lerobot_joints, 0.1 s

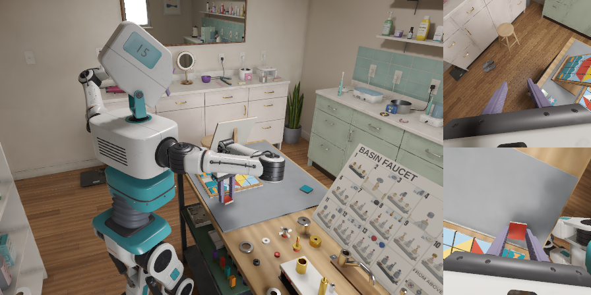R joints 91 69 -104 137 -99 81 -3, 305 -256 29, 0 -1 -100, -95 31 0, 46. L joints 137 55 -102 101 95 -96 58, 503 321 370, 48 13 -87, 26 -97 0, 55. Torso joints 375. Base. Camera -624 -900 850, 72 52 -45, 59 -81 1
{"right_j1.pos": 91.5, "right_j2.pos": 69.0, "right_j3.pos": -104.2, "right_j4.pos": 137.3, "right_j5.pos": -99.4, "right_j6.pos": 81.2, "right_j7.pos": -2.7, "right_grip.pos": 36, "left_j1.pos": 137.2, "left_j2.pos": 55.3, "left_j3.pos": -102.3, "left_j4.pos": 101.1, "left_j5.pos": 95.3, "left_j6.pos": -96.0, "left_j7.pos": 57.5, "left_grip.pos": 43, "t1.pos": 374.7, "forward.pos": 0.0, "left.pos": 0.0, "turn_left.pos": 0.0}

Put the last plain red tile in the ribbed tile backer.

{"right_j1.pos": 93.6, "right_j2.pos": 68.1, "right_j3.pos": -102.0, "right_j4.pos": 136.6, "right_j5.pos": -95.7, "right_j6.pos": 83.4, "right_j7.pos": -2.5, "right_grip.pos": 28, "left_j1.pos": 137.2, "left_j2.pos": 55.3, "left_j3.pos": -102.3, "left_j4.pos": 101.1, "left_j5.pos": 95.3, "left_j6.pos": -96.0, "left_j7.pos": 57.5, "left_grip.pos": 43, "t1.pos": 374.7, "forward.pos": 0.0, "left.pos": 0.0, "turn_left.pos": 0.0}
